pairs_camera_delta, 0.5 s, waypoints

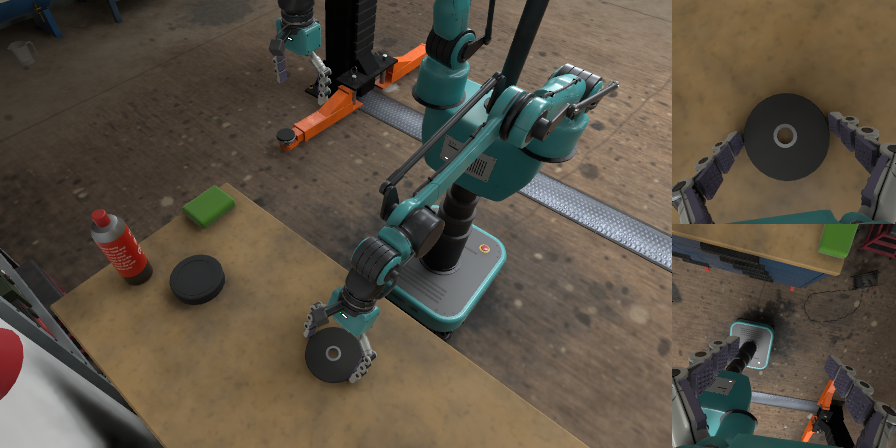R -78 -305 961, -1 62 79, -76 -52 40, 116. L -11 265 838, -31 80 52, -71 -56 43, 116. Camera 829, 1 -62 -78

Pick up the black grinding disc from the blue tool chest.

R: position x=+0 y=+0 z=+0 | L: position x=+1 y=+0 z=-1 rotation rx=+0.0 ry=-0.3 rz=+0.3 grip=-15
